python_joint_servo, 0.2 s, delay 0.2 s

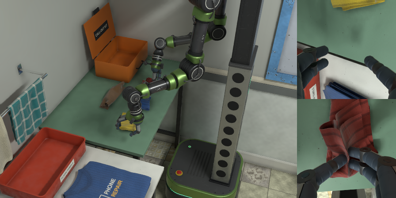R joints -23 -6 88 39 -69 103, 384 -20 52, 0 -1 -100, 1 -100 1, 0, tips 0 -7 143, 12 10 145, -12 9 145. L joints 50 0 90 -10 -98 -50, 364 510 92, 46 0 -89, -89 0 -46, 59, tips 0 38 145, 12 -37 147, -12 -38 147. Torso joints 799. Base. Camera -241 1843 1401, 27 -75 -60, -94 -35 1
right.servo_j([-0.410, -0.106, 1.530, 0.675, -1.205, 1.795])
right.gripper.move(0.000)
right.move_thumb(0.000, -0.007, 0.143)
right.move_index(0.012, 0.010, 0.145)
right.move_middle(-0.012, 0.009, 0.145)
left.servo_j([0.870, -0.004, 1.563, -0.171, -1.703, -0.877])
left.gripper.move(0.059)
left.move_thumb(0.000, 0.038, 0.145)
left.move_index(0.012, -0.037, 0.147)
left.move_middle(-0.012, -0.038, 0.147)
torso.move(0.799)
base.move(0.000, 0.000, 0.000)

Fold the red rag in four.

right.servo_j([-0.370, -0.104, 1.610, 0.669, -1.287, 1.791])
right.move_thumb(0.000, 0.000, 0.139)
right.move_index(0.012, 0.002, 0.142)
right.move_middle(-0.012, 0.001, 0.142)
left.move_thumb(0.000, 0.039, 0.145)
left.move_index(0.012, -0.038, 0.147)
